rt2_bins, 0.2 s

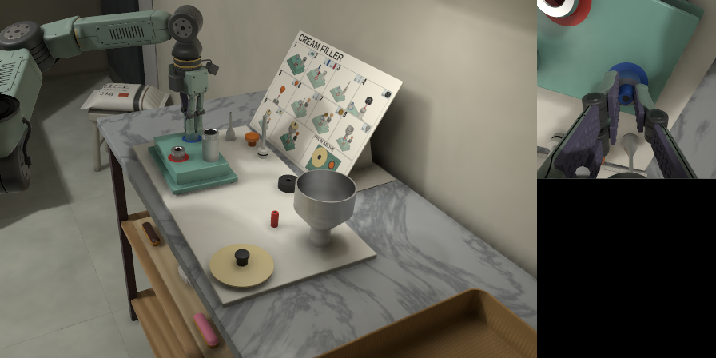R 688 81 102, 1 0 -100, -10 99 0, 14. Camera 79 -909 664, 56 64 -53, 77 -64 5

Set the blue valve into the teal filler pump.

0 128 128 124 128 128 128 238
